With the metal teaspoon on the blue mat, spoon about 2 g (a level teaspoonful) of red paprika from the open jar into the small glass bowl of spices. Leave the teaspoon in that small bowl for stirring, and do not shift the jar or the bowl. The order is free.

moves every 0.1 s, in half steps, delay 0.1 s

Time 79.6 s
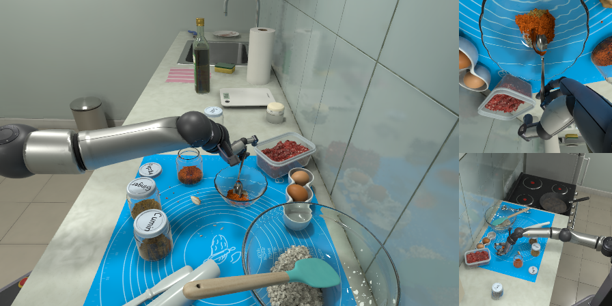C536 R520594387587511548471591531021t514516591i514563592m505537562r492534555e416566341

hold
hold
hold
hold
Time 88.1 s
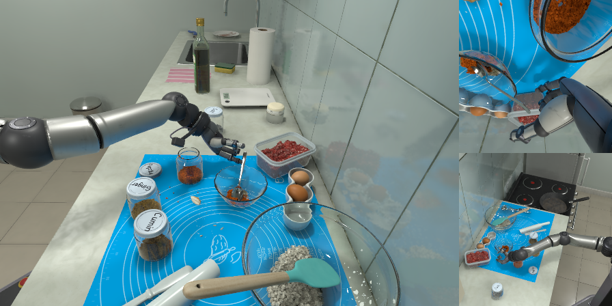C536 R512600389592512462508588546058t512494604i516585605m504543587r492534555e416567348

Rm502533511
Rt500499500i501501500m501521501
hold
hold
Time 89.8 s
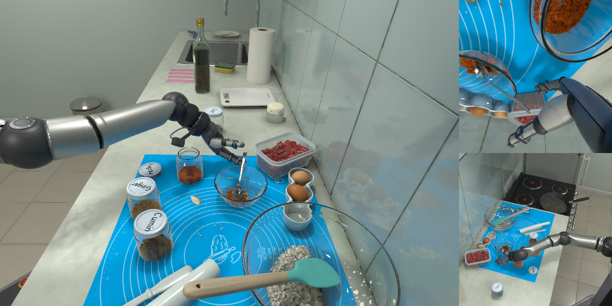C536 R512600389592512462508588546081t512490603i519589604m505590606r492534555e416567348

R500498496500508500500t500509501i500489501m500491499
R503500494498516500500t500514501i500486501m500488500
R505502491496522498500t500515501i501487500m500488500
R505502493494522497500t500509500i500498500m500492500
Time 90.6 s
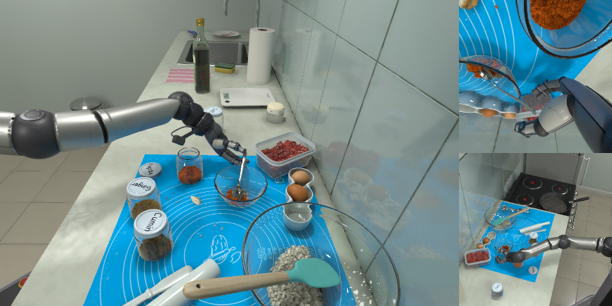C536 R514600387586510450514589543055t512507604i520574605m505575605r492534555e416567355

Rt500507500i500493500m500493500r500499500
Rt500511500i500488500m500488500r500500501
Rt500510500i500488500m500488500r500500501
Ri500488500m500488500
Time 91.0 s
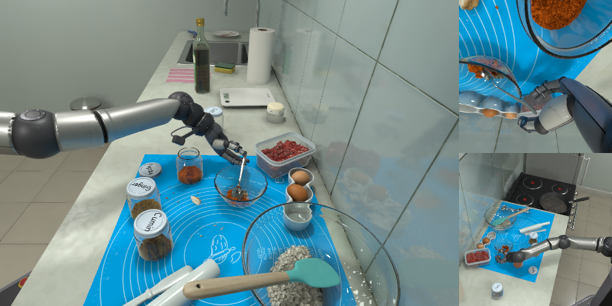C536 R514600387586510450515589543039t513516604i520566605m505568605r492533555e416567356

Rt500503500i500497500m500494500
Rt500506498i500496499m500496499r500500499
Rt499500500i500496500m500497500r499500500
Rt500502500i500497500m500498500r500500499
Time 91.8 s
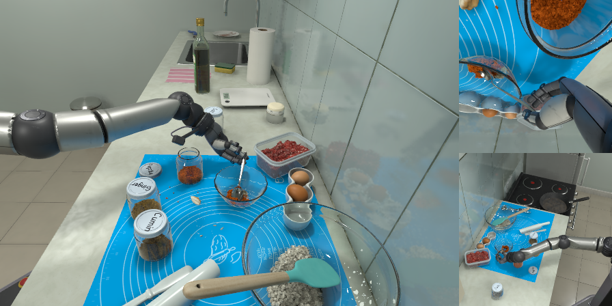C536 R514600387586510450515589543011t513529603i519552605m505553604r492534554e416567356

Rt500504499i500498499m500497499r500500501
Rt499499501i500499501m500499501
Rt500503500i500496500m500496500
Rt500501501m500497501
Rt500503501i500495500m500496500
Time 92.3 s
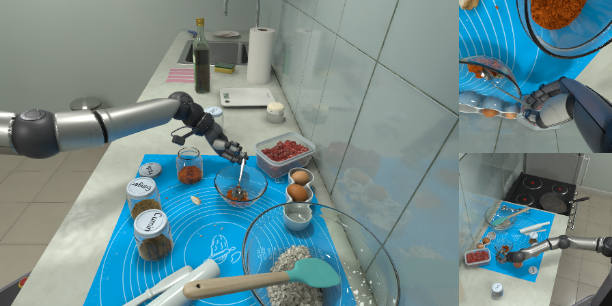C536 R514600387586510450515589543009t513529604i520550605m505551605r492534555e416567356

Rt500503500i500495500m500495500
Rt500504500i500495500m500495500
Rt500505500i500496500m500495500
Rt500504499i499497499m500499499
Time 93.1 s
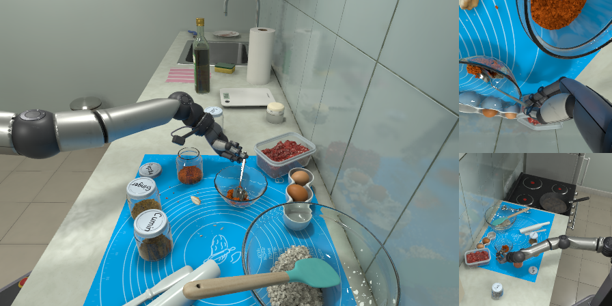C536 R514600387586510450515589543000t513534604i520544605m505544604r492534554e416567356

Rt502518492r500500498
Ri497488495r500500498
Rr500500498
hold
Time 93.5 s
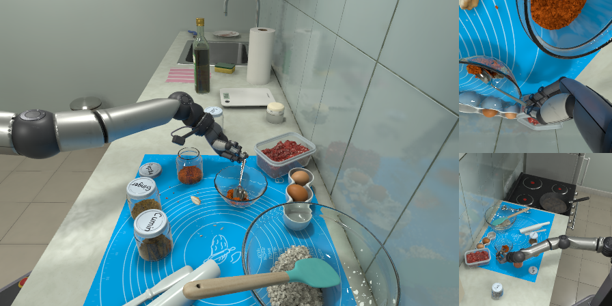C536 R514600387586510450515589543000t513535604i519545606m504544604r492534551e416567356

Rr500500498
hold
R494486499510496501500
R490468499524488505500t502518492r500501498
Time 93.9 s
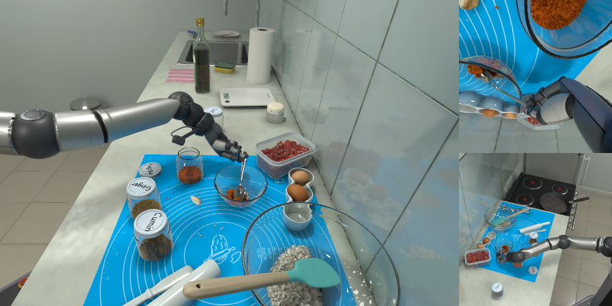C536 R514600387586510450515589543000t513535604i518545606m504544604r492534549e416567356

R487452494536482506500
R485444490542478505500
R486442486544478505500
R488444484546476506500t501518492i499487494m500493497r500501499
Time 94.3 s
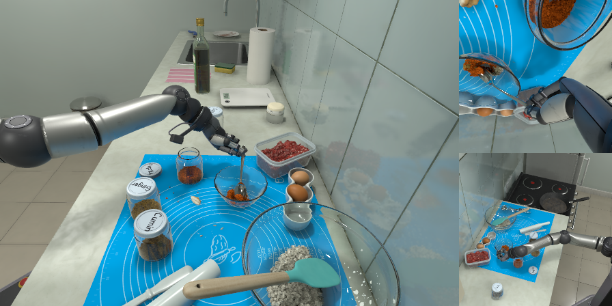C536 R512595386589519459508582557000t513535604i518545606m504544604r492535547e416565345

R488448482546476506500
R490454481546476506500
R491460477546478506500i497490496m500492496
R493466471546478506500
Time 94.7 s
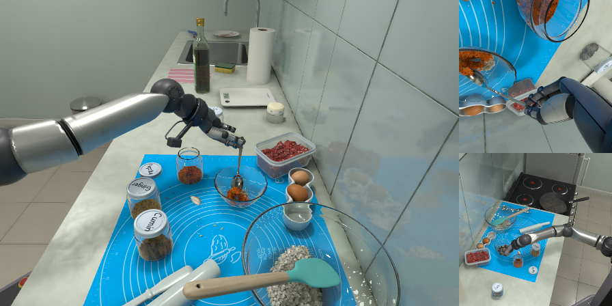C536 R511587385593530478497564576000t512535604i521543605m505545605r492536547e415563332

R494470465546478506500
R495474457546476506500
R496476453546476506500
R496478449546478506500
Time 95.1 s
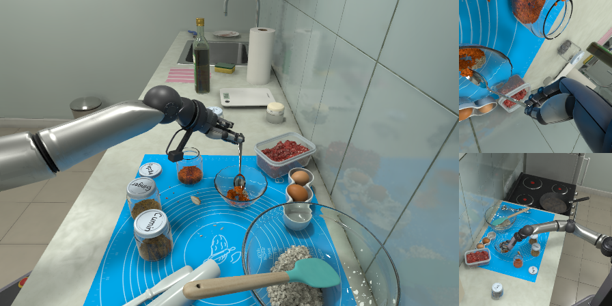C536 R510583380593536498485543589000t512535604i520543605m506545605r492536547e411562322

R499482460536482504500
hold
hold
hold
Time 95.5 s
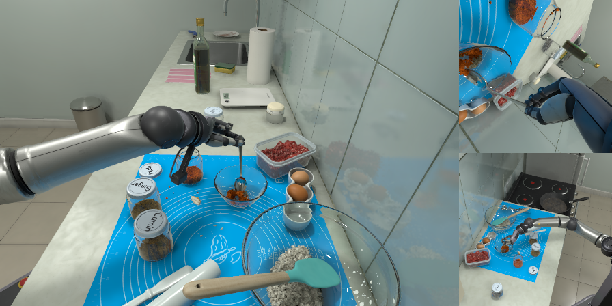C536 R510580373592537516475523594000t512535604i520543605m506545605r492536547e409562316

hold
hold
hold
hold
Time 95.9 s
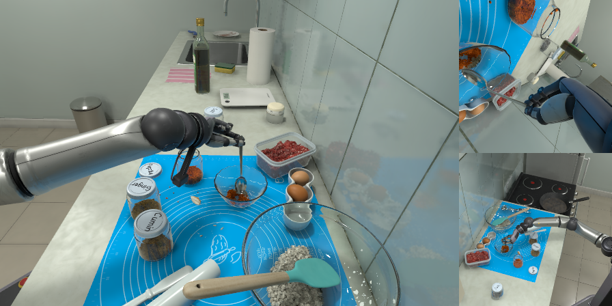C536 R510580373591537517474522594000t512535604i520543605m506545605r492536547e409562316

R486466500504486500500t503518492i497490495m499491495
R476436499506472501500
R462416501508462501500
R448418510508456501500
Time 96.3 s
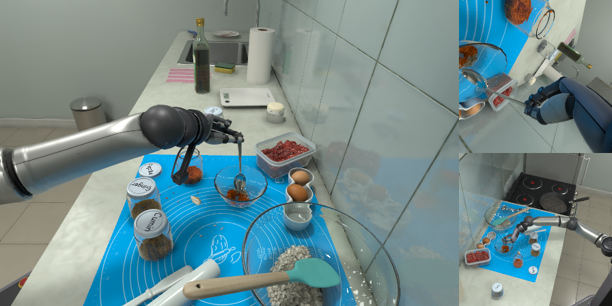C536 R509576373590537522469520593000t513534604i519543605m507544605r492536547e409561316

R437430519508454501500
R431442524508454501500
R424458529508454501500
R420468533508454501500
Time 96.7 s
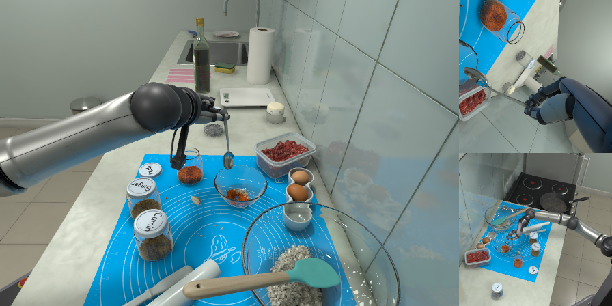C536 R499565376581536546447516583000t513534604i519544605m507544605r492536547e409559316

R415482536508454503500
R415492536508454503500
R419504535508454503500
R424512531508454501500
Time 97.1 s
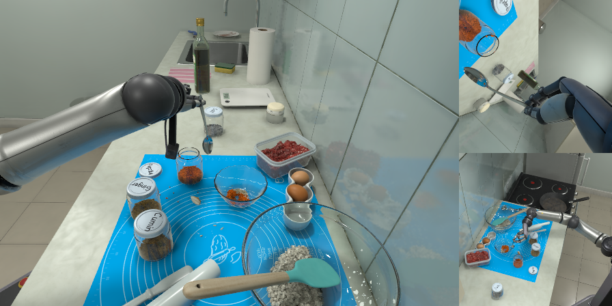C536 R486561383567534566427512567000t513534604i519544605m507544605r492536547e408559314

R430522528508454501500m497490495
R441524523508456501500
R458520515506466503500
Rt503518492m499492495
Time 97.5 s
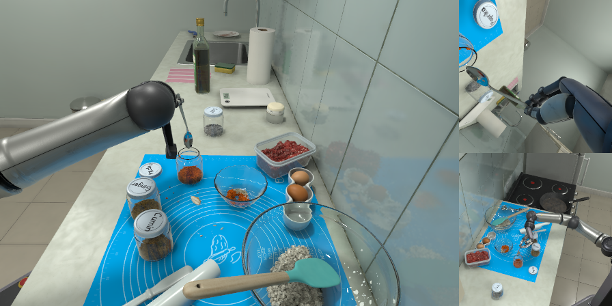C536 R474564388548531582412509547000t513534604i519544605m505544605r492536547e408560314

hold
R496500502500498500500
hold
R498498502
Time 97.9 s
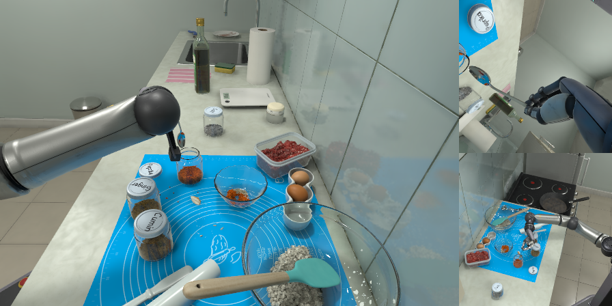C536 R471565389540530586409508540000t513534604i519544605m505544604r492536547e409561316

hold
hold
R498498504
hold
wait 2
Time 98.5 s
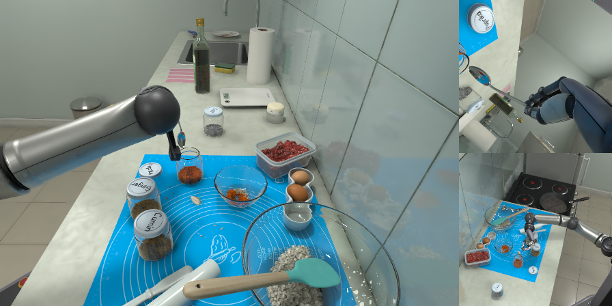C536 R471565389540530586409508540000t513534604i519544605m505544604r492536547e409561316

hold
R500514500491492493500
R502528498485484488500
R504542498485484488500
R504548498
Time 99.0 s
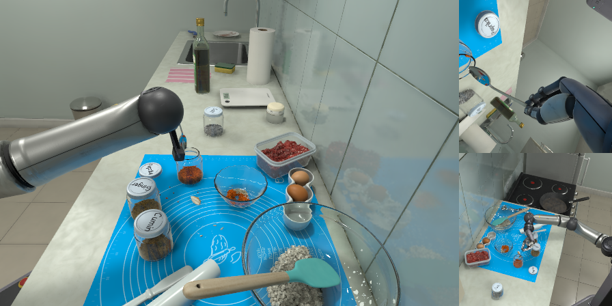C536 R472568389537533587407513535000t513534604i519544605m505544604r492536547e410561318

R502550498496496498500t502518492m500493496
R498546498500500502500
R498534500
hold
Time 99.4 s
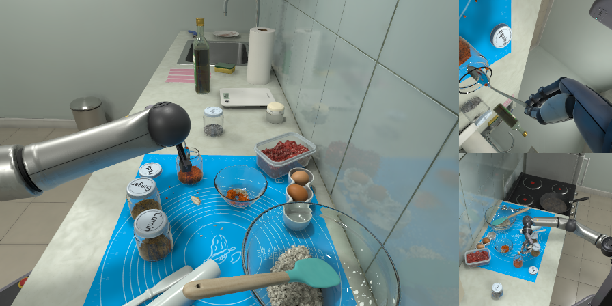C536 R472576389535534587406515532000t513535604i519544605m506544604r492536547e410563320

hold
hold
hold
R496510502502500502500
R496520502503500504500
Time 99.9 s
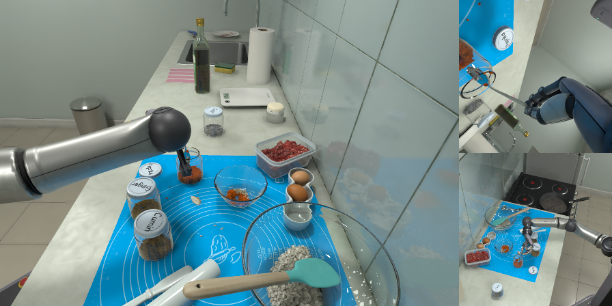C536 R472578389535535587406514532000t513535604i519544605m506544604r492536547e410563319

R496528502505500507500
R496530502503500506500
R496528503
R494526503500500500500
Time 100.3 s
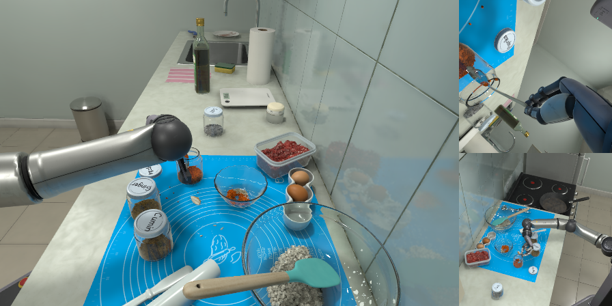C536 R472582389534534588406511532000t513535604i519544605m506544604r492536547e410564319

R492520503495500489500
R489516505488500480500
R489512505485500474500
R491510505483500472500
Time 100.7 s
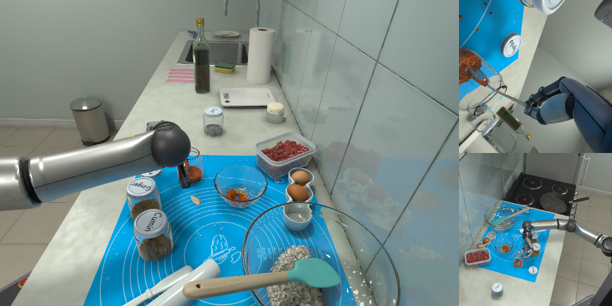C536 R471586390535534587406515532000t513535604i519544605m506544604r492536547e410565318

R494508503485500472500t502518492m499491495
R496508502485500474500
R496510502485500474500
R496510502487500476500
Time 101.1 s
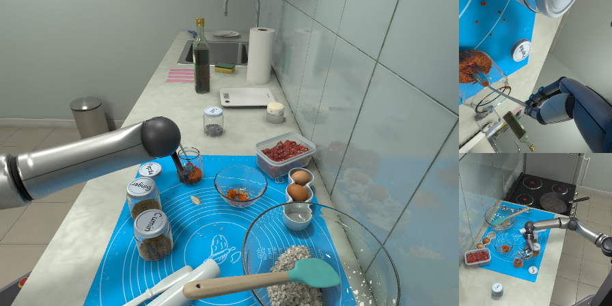C536 R471588390541536584410532530000t512535604i519544605m507544604r492536547e408563315

R498510500487500476500
R498510500487500476500
R494504503487500476500
R487498507488500478500
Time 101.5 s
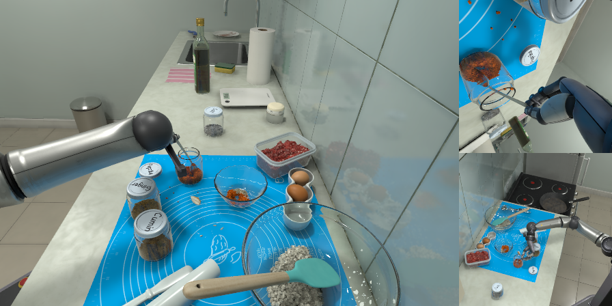C536 R471590390546537581415546527000t513534604i519544605m507544604r492536547e407562312

R480492512487500478500
R478492512487500476500
R476494513485500474500
R474496513483500472500
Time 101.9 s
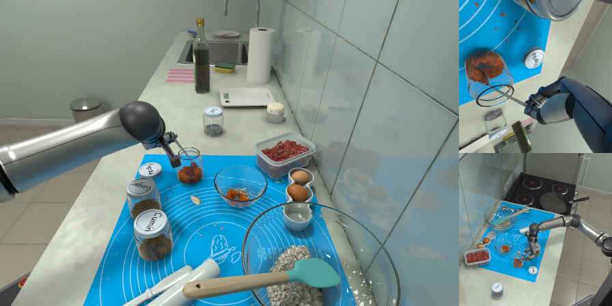C536 R469589391550537578422558523000t513534604i519544605m507544604r492536547e405560309

R474498513483500470500
R474502515482500466500
R472506515480500463500
R470512517477498459500
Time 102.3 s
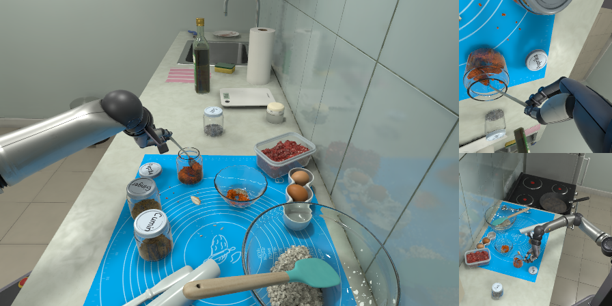C536 R465589393557535574433572517000t513534604i519544605m507544604r492536547e403558306

R468514518477500459500
R467514520477500461500
R470512518478500461500
R472512517478500461500
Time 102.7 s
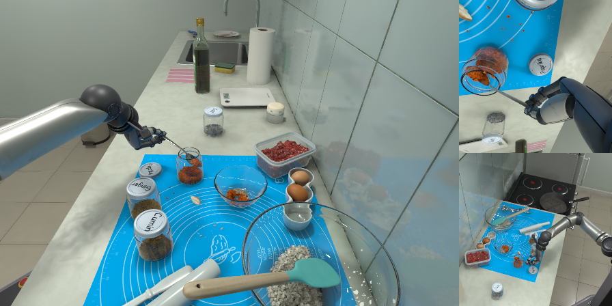C536 R461591395564532570450587506000t513534604i519544605m507544604r492536547e402558305

R478512512478500461500
R485508508478500461500
R489500507480500463500
R491492505482500468500
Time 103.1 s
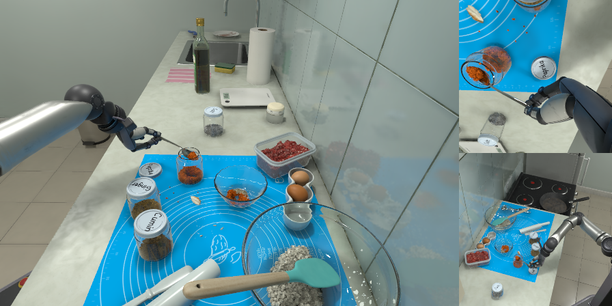C536 R457593397570526566470595494000t513534604i519544605m507544604r492536547e402558305

R493480505487500474500
R494472503490500483500
R496476502493500489500
hold
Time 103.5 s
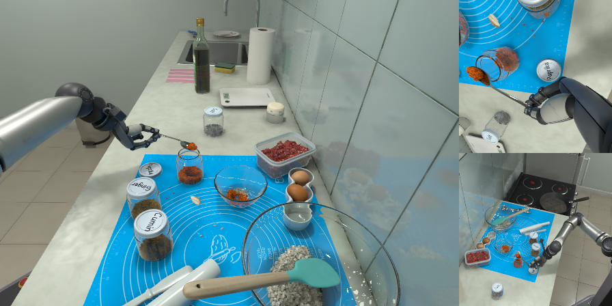C536 R456591398574520565485598486000t513534604i519544605m507544604r492536547e403558306

R498494502
hold
hold
hold
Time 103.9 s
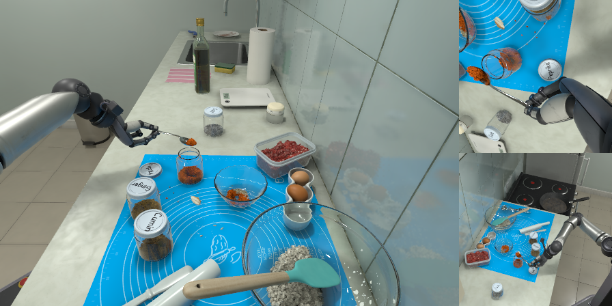C536 R456589398574520564487598484000t513534604i519544605m507544604r492536547e403558306

hold
hold
hold
hold
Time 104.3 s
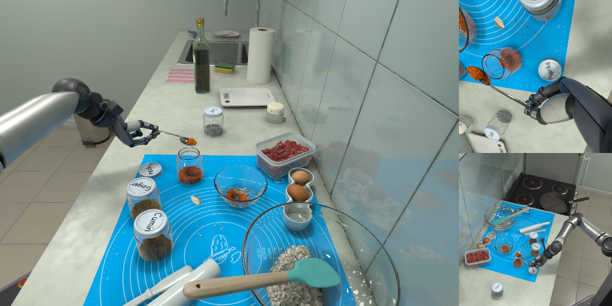C536 R456589398574520564487598484000t513534604i519544605m507544604r492536547e403558306

hold
hold
hold
hold
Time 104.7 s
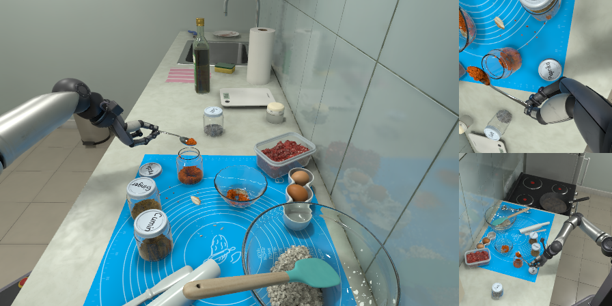C536 R456589398574520564487598484000t513534604i519544605m507544604r492536547e403558306

R513498510498512496500
R530496518497526494500
R548494522495536493500e535534561
R558490523497540496500e536540569
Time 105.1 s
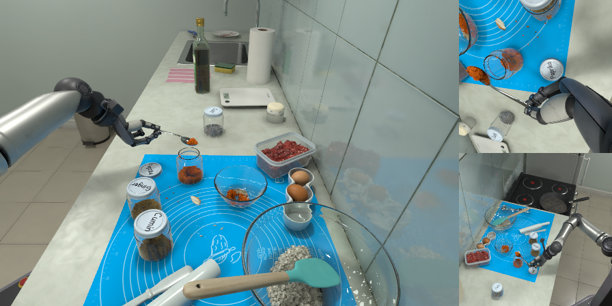C536 R458589399577519560488598484000t513534604i519544605m507544604r492536547e404560309

R564490518498540498500e532536568
R569492514500540498500
R573494509500542498500
R577496509500542498500
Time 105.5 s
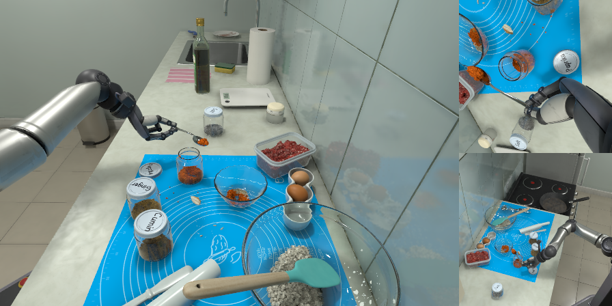C536 R469588401589519541486598485000t513534604i519544605m507544604r492536547e410565320

R582500506500542500500
R584504504500540500500
R584508502500540498500
R583512500500540498500
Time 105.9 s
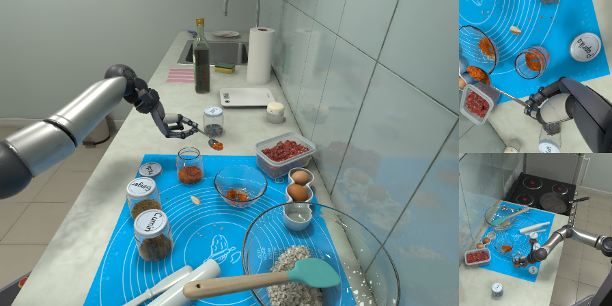C536 R483588401596519520483598489000t513534604i519544605m507544604r492536547e414568332

R583510500506540501500
R581510500514540504500
R577510499518540504500
R569512498522538505500
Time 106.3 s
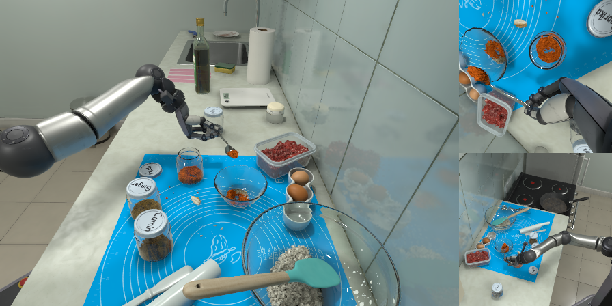C536 R497590400598519498481598496000t513534604i519544605m507544604r492536547e416568346

R550506490530530506500
R532498482540522505500
R519490474546516504500
R514488469548512504500
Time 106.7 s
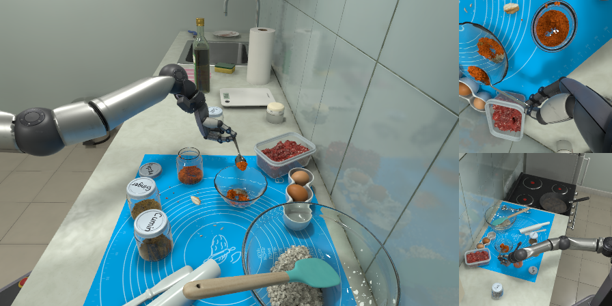C536 R507592399596524483478597515000t513534604i519544605m507544604r492536547e416567357

R511486473548510504500e504496450
R511486473550510504500e503492444
R509486473550510502500
R508486471550510502500
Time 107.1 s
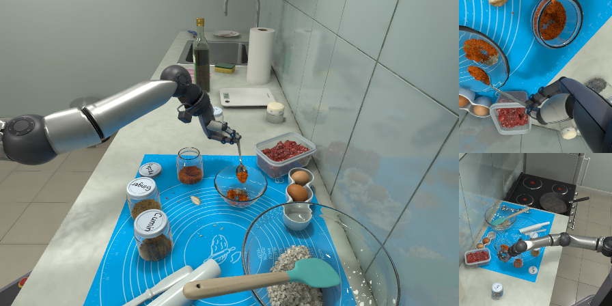C536 R509591394594530484479588542000t513534604i519544605m507544604r492536547e416566349

R504486470548506502500e496500435
R502482468548502502500e494494431
R500480466548500502500t503518492i499490496m497491495e489492426
R498476464550500502500e487494428
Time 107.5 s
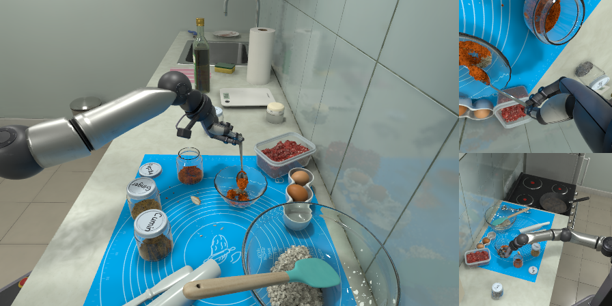C536 R511589389593535489480573565000t513534604i519544605m507544604r492536547e416566339

R499474462550500500500e484496430
R497472459550500500500i497492497m502496498e484492432
R497472457548500500500m503498499e482490435
R497474455548498502500
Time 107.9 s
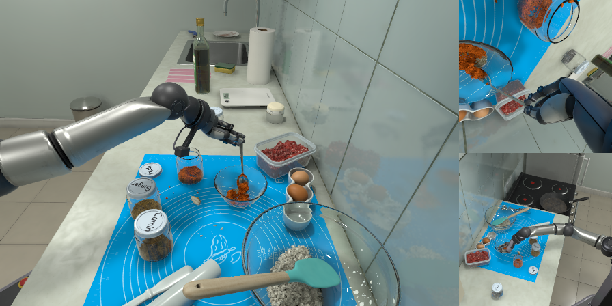C536 R511585384593537499480552583000t514534604i522544606m502543604r492536547e413565327

R497476455546498502500t501517493i497489496m500493497
R499480458544500501500t500515493i497488495m499490495
R500486470530500500500
R499492488514500500500t500516493i496490496m500491496
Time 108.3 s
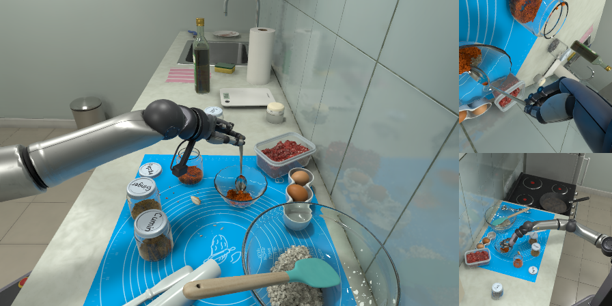C536 R510582377593536509480528594000t514536604i522545606m505545605r492536547e410564318

R497502508490500499500i496492496m501493496
R497510526470500498500
R496518536458500499500i497490496m499492496
R497524538452500498500
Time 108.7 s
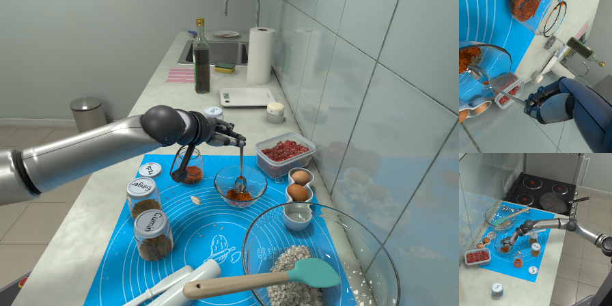C536 R510582376593535510480528594000t514535604i521545606m506544605r492536547e410564318

R498530536450502498500
R498534532448502498500
R496538530448502498500m501494497
R497542528450500498500
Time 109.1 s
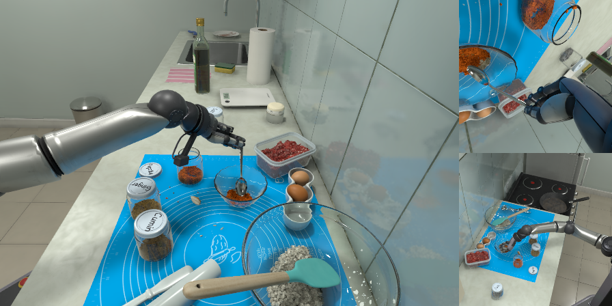C536 R511587382593536499480553583000t513535604i521544606m503544605r492536547e413564326

R497546526450500498500
R497548524452500498500m500492496
R498542520460502499500
R496534514470502500500
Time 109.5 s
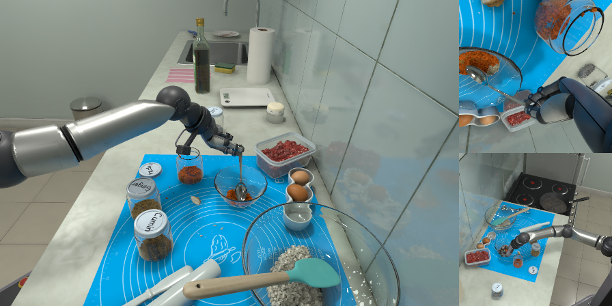C536 R511595385593534489480574565000t514535604i521544606m505544605r492536547e415564335

R497520508482500500500
hold
hold
hold
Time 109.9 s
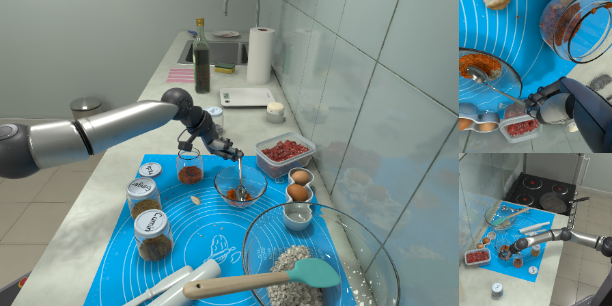C536 R511599387593533485480582554000t514535604i521544606m504544605r492536547e416565340

hold
hold
Rt500516493i496489495
R496498500
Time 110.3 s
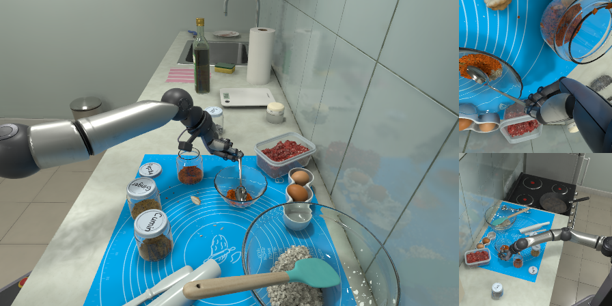C536 R511599387593533485480582554000t514535604i521544606m504544605r492536547e416565340

hold
hold
hold
hold
